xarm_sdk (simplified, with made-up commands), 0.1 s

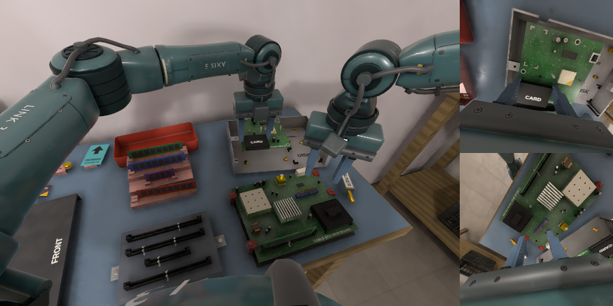R 425 -97 115, 0 1 -100, 15 99 1, 42. L 557 57 77, 0 -1 -100, 34 -94 1, 61. Base. Camera 110 19 436, 70 17 -69, 23 -97 0
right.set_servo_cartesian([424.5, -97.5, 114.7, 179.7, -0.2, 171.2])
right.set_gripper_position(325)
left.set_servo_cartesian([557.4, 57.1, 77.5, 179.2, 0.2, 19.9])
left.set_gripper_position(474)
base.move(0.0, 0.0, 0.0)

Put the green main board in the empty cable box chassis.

right.set_servo_cartesian([424.4, -97.6, 114.6, 179.7, -0.3, 171.2])
left.set_servo_cartesian([556.4, 56.9, 74.5, 179.1, 0.2, 19.8])
left.set_gripper_position(394)
base.move(0.0, 0.2, 0.0)
